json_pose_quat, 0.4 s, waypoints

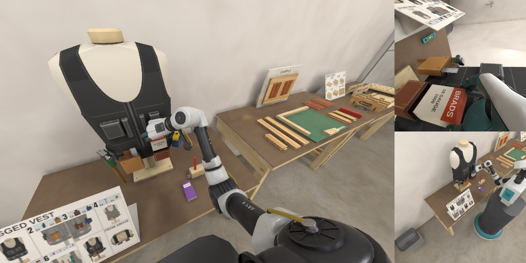R 574 -67 397, 71 0 -70, 1 100 1, 66, tips 16 7 125, 25 88 126, 7 88 125, -10 43 56, -22 41 51. Base. Head -25 39. Camera 75 -39 802, 70 -33 -64, -42 -91 0
{"arm": {"position": [0.574, -0.067, 0.397], "rotation": [0.388, 0.006, 0.922, 0.002], "gripper": 0.066, "thumb": [0.016, 0.007, 0.125], "index": [0.025, 0.088, 0.126], "middle": [0.007, 0.088, 0.125], "ring": [-0.010, 0.043, 0.056], "little": [-0.022, 0.041, 0.051]}, "base": [0.000, 0.000, 0.000], "head": [-0.438, 0.680]}

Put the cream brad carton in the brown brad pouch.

{"arm": {"position": [0.574, -0.067, 0.387], "rotation": [0.393, 0.005, 0.920, -0.001], "gripper": 0.051, "thumb": [0.017, 0.037, 0.121], "index": [0.023, 0.071, 0.125], "middle": [0.006, 0.075, 0.123], "little": [-0.021, 0.041, 0.051]}, "head": [-0.439, 0.680]}
